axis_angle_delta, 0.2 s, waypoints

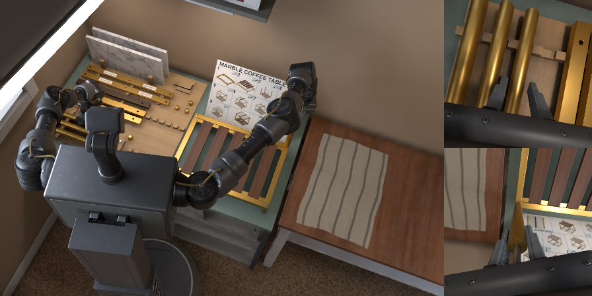R 583 -601 311, -1 0 -100, -12 99 0, 26. L 604 373 47, 10 41 -91, 97 -24 0, 35. Base. Camera -477 -314 1849, 49 1 -87, 11 -99 5

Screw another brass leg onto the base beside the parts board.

right position: -0.2 0.1 0.0; rotation: -0.01 -0.01 -1.00 28.1; gripper: 1.2
left position: -0.1 0.0 -1.4; rotation: -0.03 -0.12 -0.99 0.5; gripper: 0.0
base: 0.0 0.0 0.0
